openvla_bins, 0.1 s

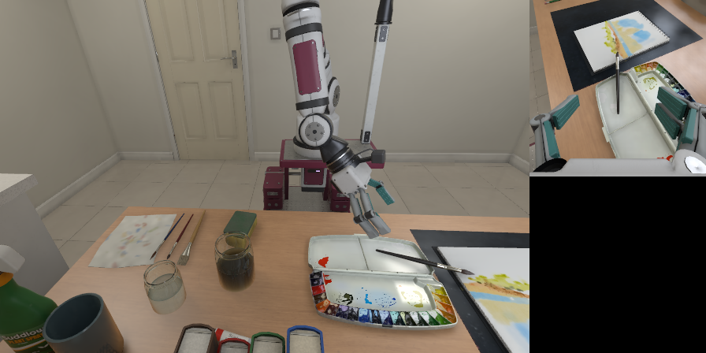R 268 89 579, 63 78 2, -52 44 -73, 114. Camera 1218, -4 -87 -49

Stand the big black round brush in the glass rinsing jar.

131 132 129 133 123 135 185
